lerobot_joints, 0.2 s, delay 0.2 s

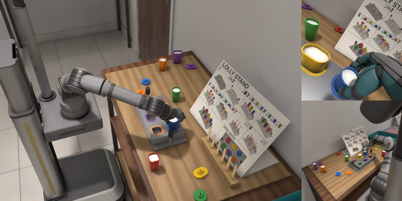R joints 85 46 51 74 4 55 -47, 456 -330 87, 2 25 -97, 100 0 2, 35, tips 13 14 104, 20 62 106, 5 62 105. Torso joints 423. Base. Camera 49 -1163 1046, 25 70 -67, 94 -34 0
{"j1.pos": 84.9, "j2.pos": 45.5, "j3.pos": 50.7, "j4.pos": 74.2, "j5.pos": 4.2, "j6.pos": 55.4, "j7.pos": -46.6, "grip.pos": 44, "thumb_x.pos": 12.7, "thumb_y.pos": 14.4, "thumb_z.pos": 104.2, "index_x.pos": 19.7, "index_y.pos": 61.8, "index_z.pos": 105.5, "middle_x.pos": 4.7, "middle_y.pos": 62.3, "middle_z.pos": 105.4, "t1.pos": 422.9, "forward.pos": 0.0, "left.pos": 0.0, "turn_left.pos": 0.0}

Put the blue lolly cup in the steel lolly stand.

{"j1.pos": 84.8, "j2.pos": 45.8, "j3.pos": 50.6, "j4.pos": 74.1, "j5.pos": 4.1, "j6.pos": 55.2, "j7.pos": -46.7, "grip.pos": 25, "thumb_x.pos": 13.3, "thumb_y.pos": 29.8, "thumb_z.pos": 101.4, "index_x.pos": 18.9, "index_y.pos": 54.2, "index_z.pos": 104.2, "middle_x.pos": 4.6, "middle_y.pos": 54.5, "middle_z.pos": 103.2, "t1.pos": 422.9, "forward.pos": 0.0, "left.pos": 0.0, "turn_left.pos": 0.0}
